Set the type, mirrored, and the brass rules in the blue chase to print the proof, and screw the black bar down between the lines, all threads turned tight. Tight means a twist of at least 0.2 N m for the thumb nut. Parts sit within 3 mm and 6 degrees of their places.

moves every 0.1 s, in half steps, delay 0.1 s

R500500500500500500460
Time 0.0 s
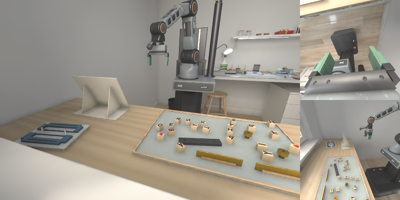C519 R513524474501600500405501532094e566438529

R508490497500500500460
R521474492500500500460
R550472481
R578482468
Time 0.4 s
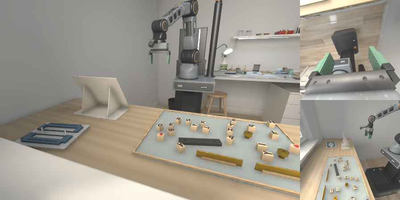C519 R519520472500600500405500532084e569437531

R601490458500500500460
R613496455499500498460
R616500452499500498460
R618500451499500498463
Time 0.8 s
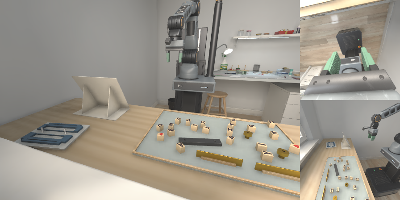C519 R542519462500600500405500532048e574437533

R618500451
R621500452
R616500452
R616500452
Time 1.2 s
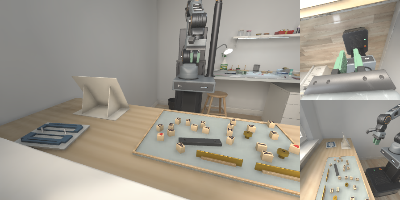C519 R568519451500600500405500532020e577437529

R609502455
R598502461
R581506465
R566514472
